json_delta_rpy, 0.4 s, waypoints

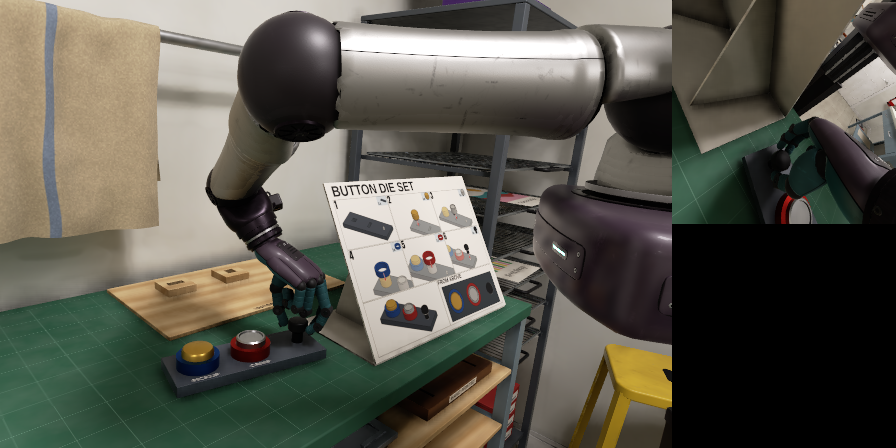R 458 -146 53, 0 0 -100, -100 6 0, 33, tips 14 24 124, 24 71 125, 6 71 125, -10 40 64, -21 39 58. Base. Camera 267 502 369, 21 -95 -22, -97 -23 7

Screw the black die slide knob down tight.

{"arm": {"position": {"x": -0.5, "y": 1.0, "z": 0.1}, "rotation": {"roll": 0.0, "pitch": 0.2, "yaw": 51.7}, "grip": 0.26, "thumb": {"thumb_x": 1.0, "thumb_y": 3.9, "thumb_z": 0.0}, "index": {"index_x": 0.0, "index_y": -3.8, "index_z": 0.0}, "middle": {"middle_x": 0.0, "middle_y": -3.9, "middle_z": 0.0}, "ring": {"ring_x": 0.0, "ring_y": 0.0, "ring_z": 1.5}, "little": {"little_x": 0.0, "little_y": 0.0, "little_z": 1.5}}, "base": {"forward": 0.0, "left": 0.1, "turn_left": 0.0}}
